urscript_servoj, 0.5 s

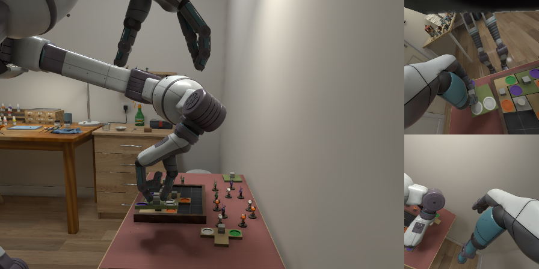R joints 83 43 -27 123 54 -114 45, 653 -234 1214, 0 0 -100, 100 0 0, 119, tips 21 -14 152, 30 130 154, 6 130 155. L joints 97 15 -87 79 110 -95 -101, 622 -79 884, 0 3 -100, 97 24 1, 4, tips 21 -39 153, 24 -74 155, 9 -54 87. Torso joints 474. Base. Camera 726 -764 1181, 1 98 -19, 100 -1 3
servoj([1.4444, 0.7555, -0.4680, 2.1480, 0.9410, -1.9919, 0.7934]) # right
rq_move(0) # right
set_thumb([0.021, -0.014, 0.152]) # right
set_index([0.030, 0.130, 0.154]) # right
set_middle([0.006, 0.130, 0.155]) # right
servoj([1.6961, 0.2634, -1.5110, 1.3775, 1.9201, -1.6607, -1.7625]) # left
rq_move(245) # left
set_thumb([0.021, -0.039, 0.153]) # left
set_index([0.024, -0.074, 0.155]) # left
set_middle([0.009, -0.054, 0.087]) # left
set_torso([0.474])
set_base([0.000, 0.000, 0.0000])

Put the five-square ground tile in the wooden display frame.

servoj([1.4480, 0.7545, -0.4686, 2.1483, 0.9412, -1.9946, 0.7939]) # right
servoj([1.6730, 0.4925, -1.4579, 1.5402, 1.9096, -1.3616, -1.2489]) # left
rq_move(255) # left
set_thumb([0.021, -0.042, 0.152]) # left
set_index([0.024, -0.071, 0.154]) # left
set_middle([0.008, -0.054, 0.087]) # left
